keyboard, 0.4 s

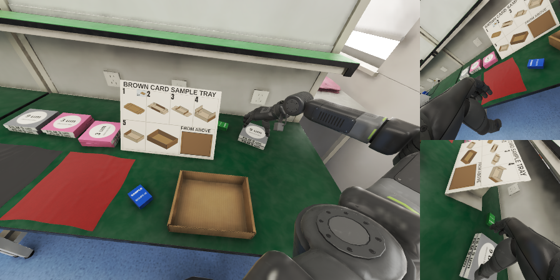R 250 416 553, 17 95 25, -83 0 56, 96, tips 15 -9 124, 21 102 125, 4 102 126, -13 102 122, -28 100 105. L -380 355 63, -2 100 10, 20 10 -98, 59, tips 15 -10 124, 21 -84 125, 4 -84 125, -13 -84 121, -28 -87 109. Base. Head -40 35. Camera 548, 7 67 74, 100 -10 0

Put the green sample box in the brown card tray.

R> a27 f8 w51 i1 q5 l1 x1
